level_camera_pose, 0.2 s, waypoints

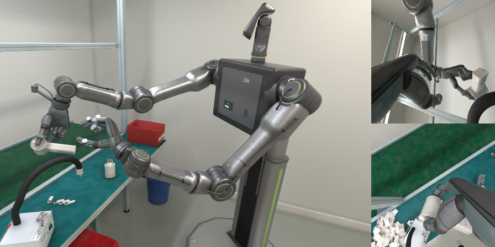R -541 431 823, -18 73 -66, -29 60 74, 62, tips 17 17 148, 28 96 149, 8 96 149, -12 51 67, -26 49 60. L -347 347 778, -100 -2 2, -3 55 -83, 48, tips 18 -23 148, 28 -89 149, 7 -89 149, -12 -48 79, -26 -47 71. Camera 731, 2 35 94, 100 -7 0
R365608456482573434471560574062t500500500i500500500m500500500r500500500l500500500 L413587444400498502497555417048t500500500i500500500m500500500r500500500l500500500

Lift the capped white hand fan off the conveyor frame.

R366589449479566428485571569047t503539491i499481497m499480495 L411585446400495503495552415048t500501500l501500500
